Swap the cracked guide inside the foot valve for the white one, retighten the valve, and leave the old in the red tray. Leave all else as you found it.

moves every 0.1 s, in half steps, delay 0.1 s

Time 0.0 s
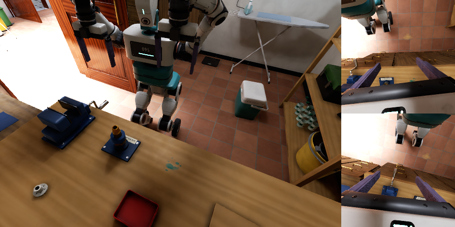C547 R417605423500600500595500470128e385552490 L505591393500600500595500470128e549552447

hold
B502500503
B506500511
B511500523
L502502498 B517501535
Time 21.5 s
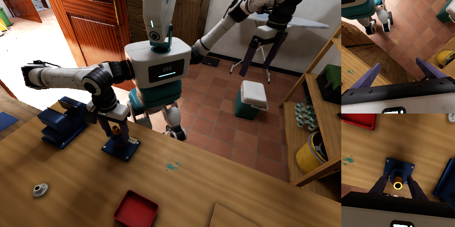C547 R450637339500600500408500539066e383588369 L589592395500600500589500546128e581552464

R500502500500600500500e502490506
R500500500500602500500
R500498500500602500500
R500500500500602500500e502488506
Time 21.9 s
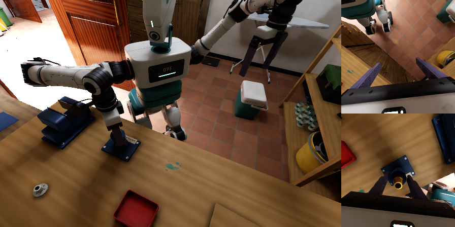C547 R450637339500600500461500592066e383586370 L589592395500600500589500547128e581552464

R500500500501578502500
R500500500500538500500
hold
hold
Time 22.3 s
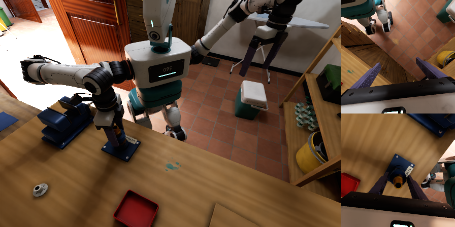C547 R450637339500600500505500600066e383584371 L589592395500600500589500547128e581552464

R500500500500498500460
R500500500500500500460
R500500500500500500460
R500500500500500500460
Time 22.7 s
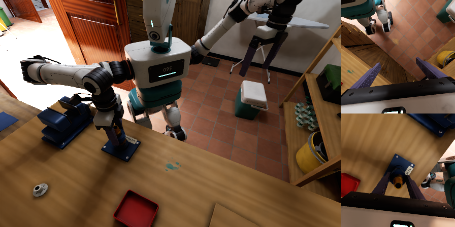C547 R450637339500600500505500600055e383585371 L589592395500600500589500547128e581552464

R500500500500500500490
R500500500500500500490
R500500500500476500490
R500500500500434500500
R500500500500406500500
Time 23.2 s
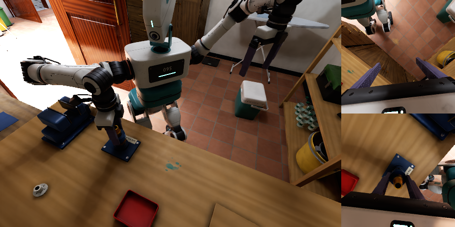C547 R450637339500600500491500600055e383585371 L589592395500600500589500547128e581552464

R500500500500396500500e499504498
R500498500500394500500
R500498500500394500500
R500498500500396500500
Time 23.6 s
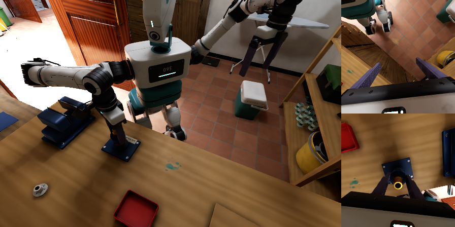C547 R450637339500600500424500565055e383586369 L589592395500600500589500547128e581552464

R500498500500396500500
R500498500500394500500e499504498
R500498500500394500500
R500498500500396500500
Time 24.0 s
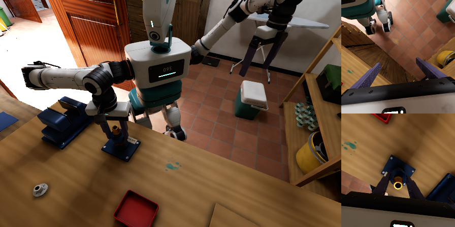C547 R450637339500600500400500492055e384589368 L589592395500600500589500547128e581552464

R500498500500396500500
R500498500500394500500e499504498
R500498500499394498500
R500498500500396500500
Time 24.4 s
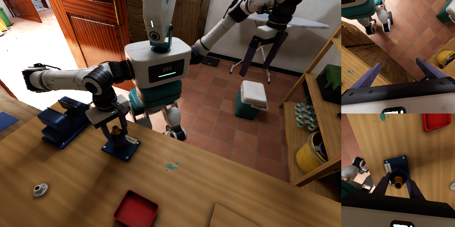C547 R450637339500600500435500424055e384590367 L589592395500600500589500547128e581552464

R500498500500396500500
R500498500500394500500e499504498
R500498500500394500500
R499496498500396500500
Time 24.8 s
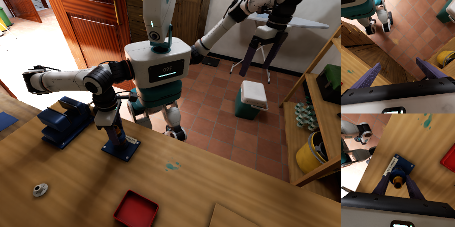C547 R450637339500600500508500400055e384592366 L589592395500600500589500546128e581552464

R499496498500396500500
R499496498500394500500e500500500
R499496498500394500500
R499496498500396500500
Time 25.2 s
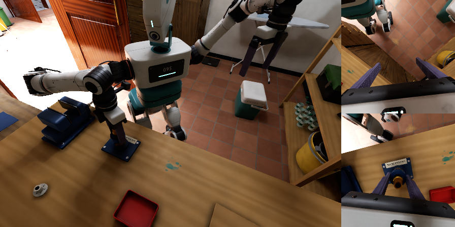C547 R450637339500600500577500436055e384593366 L589592395500600500589500547128e581552464

R499496498500396500500
R499496498500396500500
R499496498500394500500e502498499
R499496498500418500500
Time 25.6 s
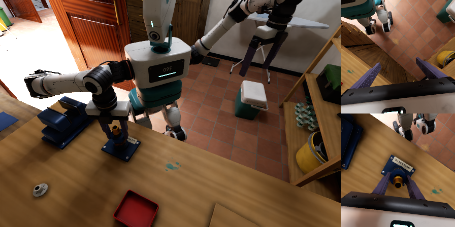C547 R450637339500600500600500509055e384595365 L589592395500600500589500547128e581552464

R499496498500460500500
hold
hold
R499496498500502500511
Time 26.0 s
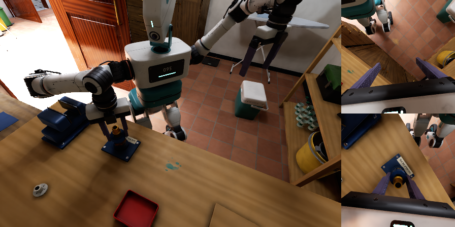C547 R450637339500600500593500536055e384595365 L589592395500600500589500547128e581552464

hold
hold
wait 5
R500498500500500500500
hold
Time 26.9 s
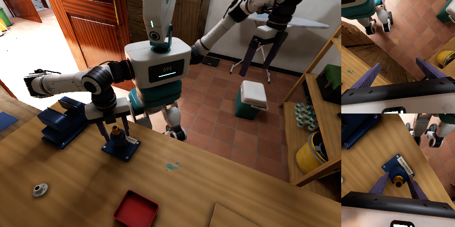C547 R450636338500600500594500535066e384595365 L589592395500600500589500547128e581552464

R501500502500508500500
R500500500500544500500
R500502500500582500500
R500502500500602500500
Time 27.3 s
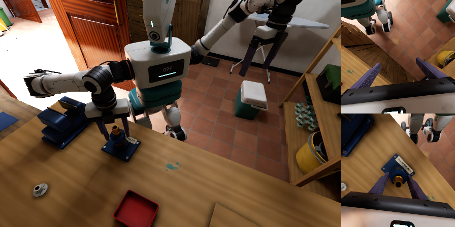C547 R450636339500600500599500514066e384595365 L589592395500600500589500547128e581552464

R500500500500604500500e499490504
R500500500500604500500
R500500500500604500500
R500502500500604500500
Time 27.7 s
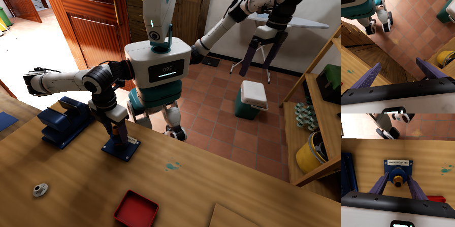C547 R450636339500600500580500440066e384593365 L589592395500600500589500547128e581552464

R500500500500606500500e499492504
R500500500500606500500
R502498499500604500500
R500500500500604500500e499492504
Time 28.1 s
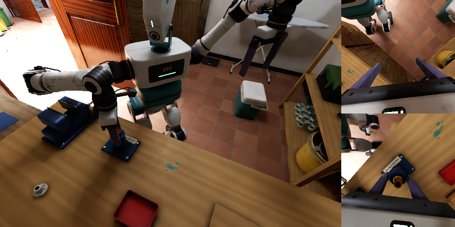C547 R450637339500600500514500401066e384592366 L589592395500600500589500547128e581552464

R500500500500604500500
R500500500500604500500
R500500500500604500500e498490507
R500500500500604500500
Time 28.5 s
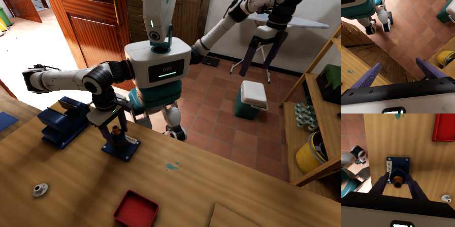C547 R450637339500600500440500420066e384591367 L589592395500600500589500547128e581552464

R501500502500606500500
R500502500500606500500
R500500500500604500500e498488507
R500500500500604500500
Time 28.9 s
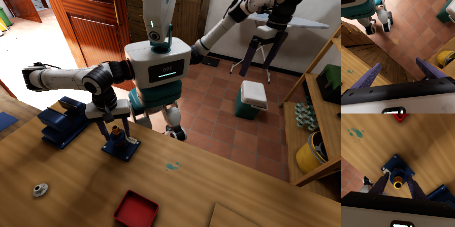C547 R450637339500600500401500486066e384590368 L589592395500600500589500547128e581552464

R500500500498604501500
R500502500500604500500
R500500500500604500500e502488506
R500500500500604500500
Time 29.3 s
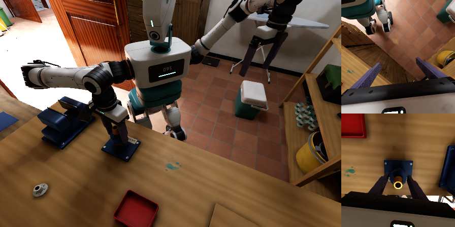C547 R450637339500600500420500560066e383588369 L589592395500600500589500547128e581552464

R500500500500598500500
R500500500500562500500
hold
hold
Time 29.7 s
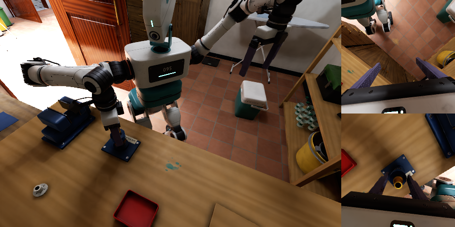C547 R450637339500600499465501594066e383586370 L589592395500600500589500547128e581552464

R500500500502500499460
R500500500502500499460
R500500500500500500460
hold
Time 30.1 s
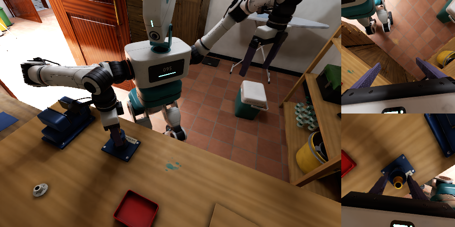C547 R450637339500600500465500594066e383586370 L589592395500600500589500547128e581552464

R500500500500500500460
R499500498500500500490
R499500498500492500490
R499500498500456500490e501498502
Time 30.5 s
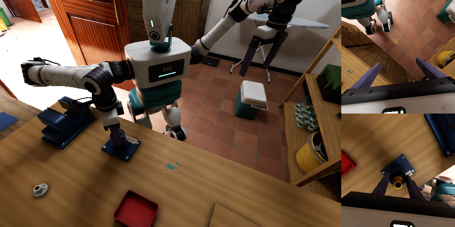C547 R450637339500600500464500593055e383586370 L589592395500600500589500547128e581552464

R500500500500416500500
R499500498500396500500
R499500498500392500500
R499498498500392500500e499506496
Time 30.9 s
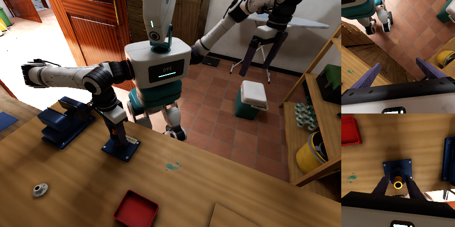C547 R450637339500600500417500555055e384587369 L589592395500600500589500547128e581552464

R499498498500392500500
R499498498500392500500
R499498498499394498500e499506498
R499498498499394498500
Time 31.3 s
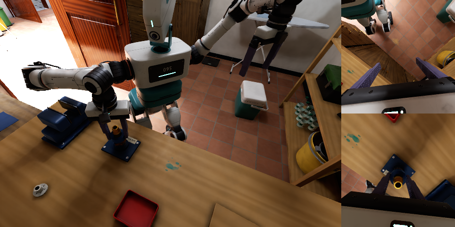C547 R450637339500600500402500478055e384589368 L589592395500600500589500547128e581552464

R499498498499392498500
R499498498499392498500
R499498498499392498500e499506498
R500498500499392498500
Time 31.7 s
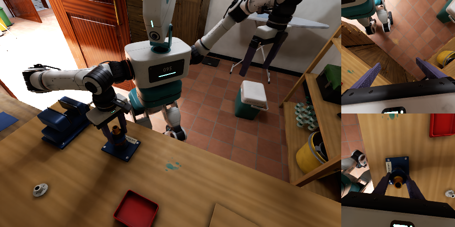C547 R450637339500600500448500414055e384591367 L589592395500600500589500547128e581552464

R500498500499394498500
R500498500500394500500
R500498500500392500500e501502498
R500498500500392500500
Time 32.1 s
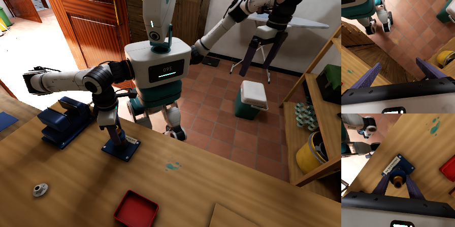C547 R450637339500600500526500403055e384593366 L589592395500600500589500547128e581552464

R500498500500392500500
R500498500500392500500
R500498500500392500500e503502497
R500498500500392500500
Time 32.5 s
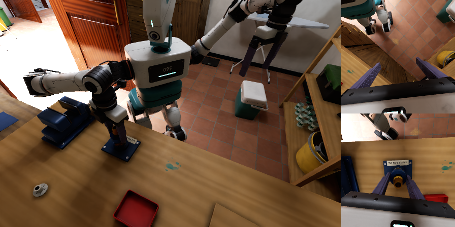C547 R450637339500600500588500452055e384594365 L589592395500600500589500547128e581552464

R500496500500392500500
R500496500500394500500e501502498
R500496500500394500500
R500496500500392500500
